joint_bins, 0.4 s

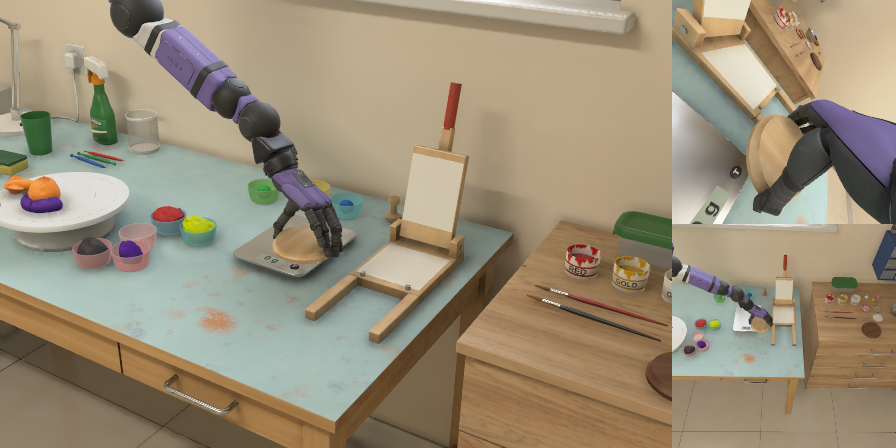R joints -2 -7 74 10 -27 -13, 395 -26 88, 3 -21 -98, 100 6 2, 93, tips 15 -18 119, 21 110 116, 4 110 121, -12 105 120, -28 100 99. Torso joints 534. Base. Camera 1135 -1120 773, -47 76 -44, 85 53 1

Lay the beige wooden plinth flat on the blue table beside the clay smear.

128 127 128 128 128 128 255 129 128 128 128 128 128 128 126 127 128 128 128 128 128 128 128 124 128 128
